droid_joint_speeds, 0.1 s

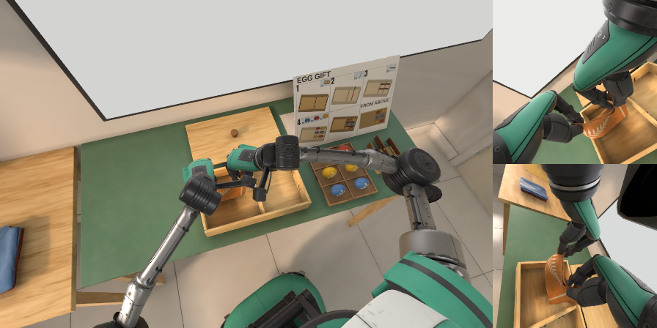R joints 79 51 -62 116 67 -74 30, 501 -104 247, 1 1 -100, 86 51 1, 0, tips 17 38 125, 25 52 126, 6 48 126, -10 43 56, -22 42 51. L joints 76 21 -59 102 46 -90 45, 530 -23 253, 2 0 -100, -94 35 -2, 0, tips 15 -36 126, 24 -49 125, 8 -49 127, -10 -43 56, -22 -42 51. Torso joints 254. Base. Camera 247 55 909, 37 -27 -89, -57 -82 1

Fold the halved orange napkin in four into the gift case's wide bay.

[-0.29, 0.21, -0.07, 0.48, -0.42, 0.23, 0.38, 1.00, 0.000, 0.000, 0.000, 0.000, 0.000, 0.000, 0.000, 0.000, 0.000, 0.000, 0.000, 0.000, 0.000, 0.000, 0.000, -0.32, 0.33, -0.08, 0.61, -0.30, 0.13, 0.25, 1.00, 0.000, 0.000, 0.000, 0.000, 0.000, 0.000, 0.000, 0.000, 0.000, 0.000, 0.000, 0.000, 0.000, 0.000, 0.000, 0.000, 0.000, 0.000, 0.00]
